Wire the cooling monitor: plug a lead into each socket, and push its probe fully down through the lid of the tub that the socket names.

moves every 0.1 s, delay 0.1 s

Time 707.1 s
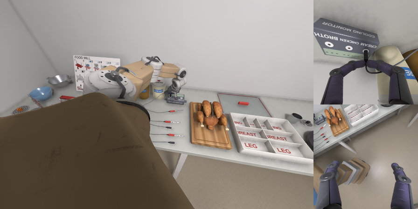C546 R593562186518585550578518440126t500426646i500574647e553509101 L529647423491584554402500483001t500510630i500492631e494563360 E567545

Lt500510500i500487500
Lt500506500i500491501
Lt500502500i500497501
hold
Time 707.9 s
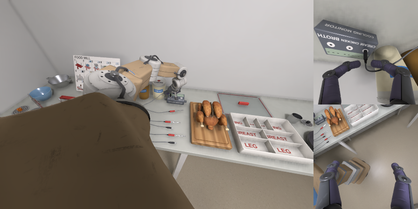C546 R593562186518585550578518440126t500426646i500574647e553509101 L529644419491584554402501482021t500519630i500481631e489560362 E567545

L492490472503487478500
L492496475501484472500
L492499478498482469500
L492502480494482467500
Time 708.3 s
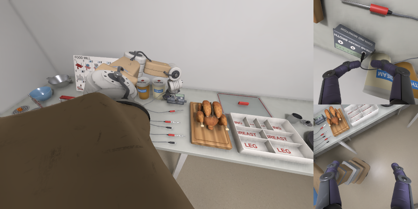C546 R593562186518585550578518440126t500426646i500574647e553510102 L527641409505582557410529467021t500519630i500481631e475558363 E567545

L493503482491483468500
L493504483488484468500
L494505485485484469500
L494506486482485471500
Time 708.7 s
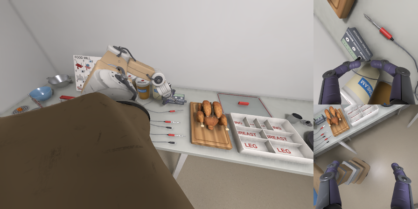C546 R594562186518585550578518440126t500426646i500574647e553509102 L525643401529580552443558442021t500519630i500481631e459552362 E567545

L494507487479485474500
L494508488477486475500
L495510487474486477500
L496512488472486480500
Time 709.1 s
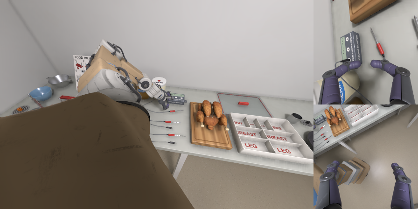C546 R594562186518585550578518440126t500426646i500574647e553509102 L524647395550578537482551416021t500519630i500481631e453549361 E567545

L497514489472487484500
L498515491474489488500
L500515493479492492500
L502515496485495495500
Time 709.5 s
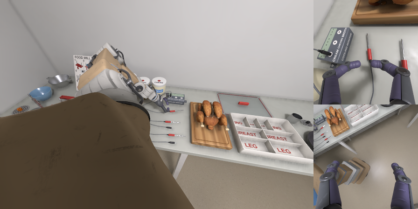C546 R594562186518585550578518440126t500426646i500574647e553509102 L523654390564575515511511401021t500519630i500481631e454554361 E567545

L503510498492497498500
L501503498
L500499498500500500500
hold
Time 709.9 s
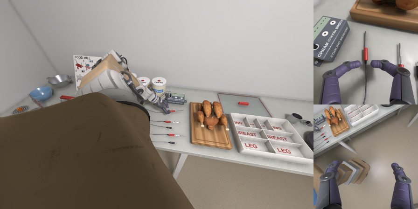C546 R594562186518585550578518440126t500426646i500574647e553509102 L524658389566575510514500401021t500519630i500481631e456557360 E567545

hold
L504502500
L510506501500501500500
L512508502
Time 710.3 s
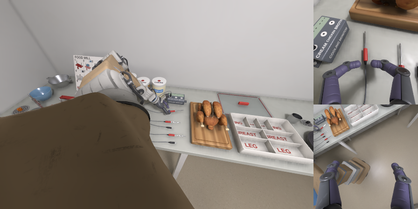C546 R594562186518585550578518440126t500426646i500574647e553509102 L527659390566574509513500401021t500519630i500481631e458559360 E567545

L511509501
L507509500
L503507500
L500504499
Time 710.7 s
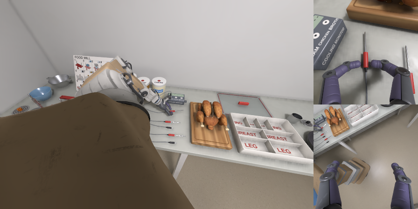C546 R594562186518585550578518440126t500426646i500574647e553509102 L530663390566574508513500401021t500519630i500481631e460563360 E567545

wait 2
Lt500499500i500501500
Lt500496500i500505500
Lt500496500
Lt500496500i500505500
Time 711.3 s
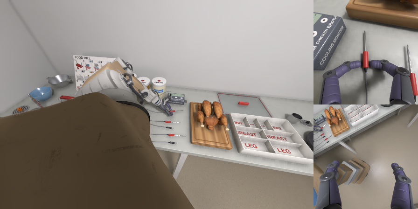C546 R594562186518585550578518440126t500426646i500574647e553509102 L530664390566575509513500401016t500517630i500484631e461565360 E567545

Lt500497500i500505500
Lt500497500i500505500
Lt500497500i500505500
Lt500498498i500506496
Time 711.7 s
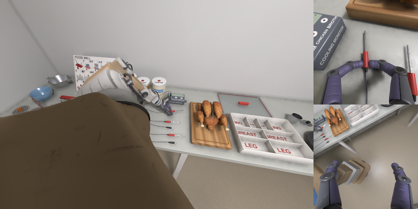C546 R594562186518585550578518440126t500426646i500574647e553509102 L530664390566575509513500401009t500513630i500488631e461565360 E567545

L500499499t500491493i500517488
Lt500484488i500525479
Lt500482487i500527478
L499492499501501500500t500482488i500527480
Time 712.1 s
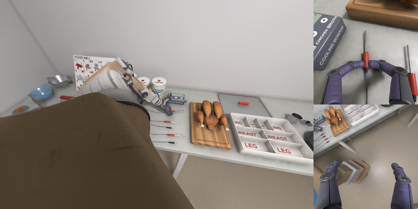C546 R594562186518585550578518440126t500426646i500574647e553509102 L530664390566575509513500401007t500513629i500489630e461565360 E567545

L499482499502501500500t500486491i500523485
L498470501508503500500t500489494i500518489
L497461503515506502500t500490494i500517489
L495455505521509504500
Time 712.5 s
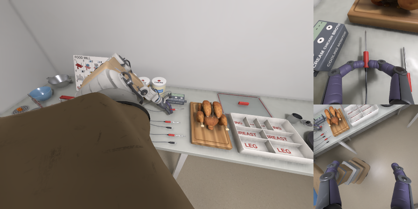C546 R594562186518585549578518440126t500426646i500574647e553509102 L529656391566574513510508401006t500513630i500489631e456555361 E567545

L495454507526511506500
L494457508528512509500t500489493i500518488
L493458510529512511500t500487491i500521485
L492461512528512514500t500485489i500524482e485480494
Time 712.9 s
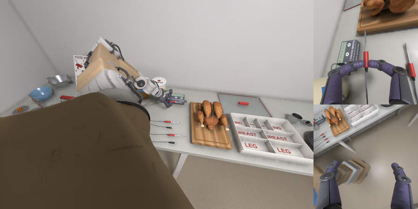C546 R594562186518585550578518440126t500426646i500574647e553509102 L527637395561573531491545411006t500513630i500489631e449542359 E567545

L493464513527511516500t500483487i500526479e488486494
L492466513526511519500t500483488i500525480
L492467514525511521500t500483487i500526479
L491468516523511523500t500481486i500529476
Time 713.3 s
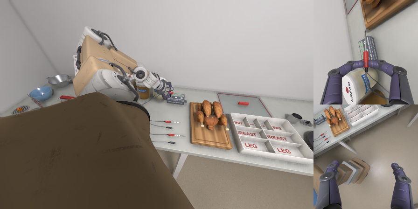C546 R594562186518585549578518440126t500426646i500574647e553509102 L524622402550571550463570439006t500513630i500489631e445536357 E567545

L491468517522511525500t500479484i500531473
L490469519520510527500
L489471520517509529500t500479483
L488472522514509530500
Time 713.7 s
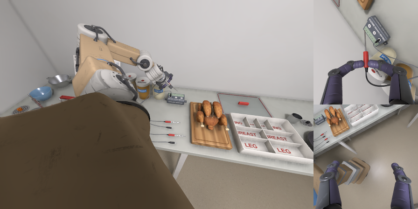C546 R594562186518585550578518440126t500426646i500574647e553509102 L519609410532568565429563469006t500512630i500489631e446536358 E567545

L487473525512508530500
L485476529510507530500
L483479533507507531500
L483488533504506527500
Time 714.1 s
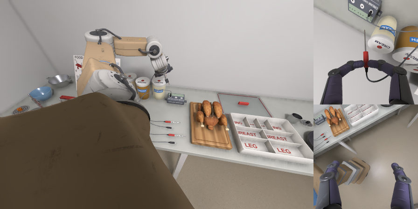C546 R594562186518585550578518440126t500426646i500574647e553509102 L513598422511566574405529489006t500512630i500489631e454542361 E567545

L484499529502505521500
L487506522501503514500
L491508515501501508500
L495507507
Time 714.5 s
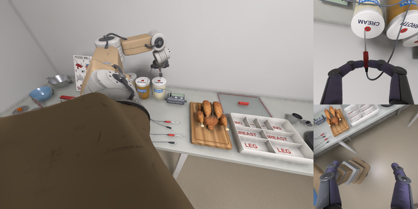C546 R594562186518585550578518440126t500426646i500574647e553509101 L507598433499566575400503496006t500512630i500489631e457545362 E567545

Lt500481484i500529475
L499499499t500484488i500525481
L500498498500500500500t500487491i500520486
Lt500490493i500516489
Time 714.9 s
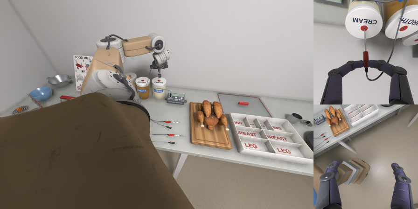C546 R594562186518585550578518440126t500426646i500574647e553509102 L506600435497565576400501496006t500512630i500489631e458545362 E567545

hold
L499498499
L500499499501500500500
L500501500502500500500
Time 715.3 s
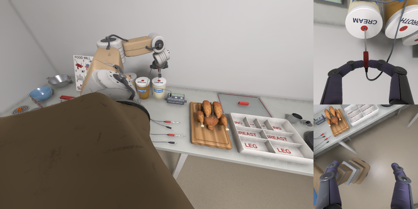C546 R594562186518585550578518440126t500426646i500574647e553509102 L506600435497565576400500496006t500513630i500489631e458545362 E567545

L501502500502500501500
L501502500503500501500
L501502499
L500502498
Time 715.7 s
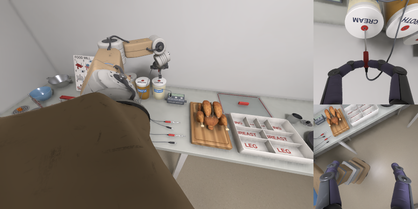C546 R594562186518585550578518440126t500426646i500574647e553509102 L506601436496563578400499496006t500513630i500489631e458546362 E567545

L500502498501500500500
L499503499
L499504499
L499504499
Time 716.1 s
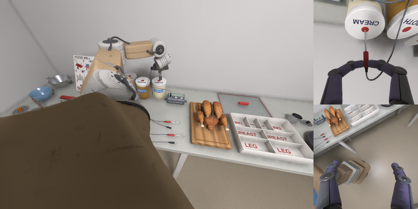C546 R594562186518585550578518440126t500426646i500574647e553509102 L506603436496562578400499496006t500513630i500489631e458547362 E567545

L499504498
L499503498
L499502499
hold
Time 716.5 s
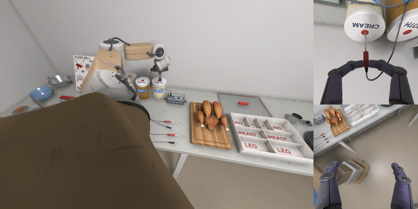C546 R594562186518585550578518440126t500426646i500574647e553509102 L506605436496562578400499496006t500513630i500489631e458547362 E567545

hold
hold
L499499498
L499501498
L500502499
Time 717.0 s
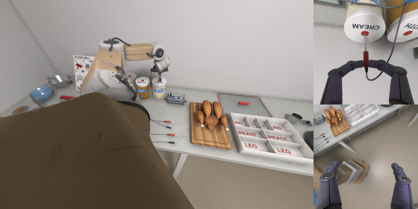C546 R594562186518585550578518440126t500426646i500574647e553509102 L506606436496562578400499496006t500513630i500490631e458547362 E567545

L500502499
L499502499
L499503498
L499503498
